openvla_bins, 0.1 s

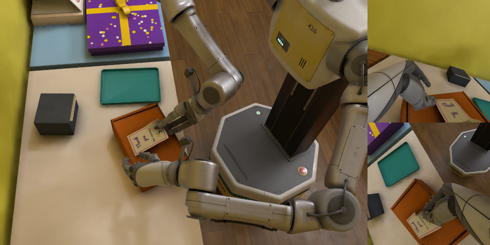R -67 10 1070, -85 50 16, 22 7 97, 0, tips 18 44 134, 25 54 135, 7 55 135, -11 53 130. L -140 101 1008, -42 -25 87, 88 -33 33, 15, tips 15 -28 134, 16 -73 135, 7 -47 80, -11 -44 71. Base. Camera 1016, 5 -55 -84

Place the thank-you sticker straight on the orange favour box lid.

128 128 128 128 127 129 0 128 128 129 128 128 128 128 128 128 128 128 128 128 128 128 128 128 128 38 128 128 128 128 128 128 128 128 128 128 128 128 128 128 128
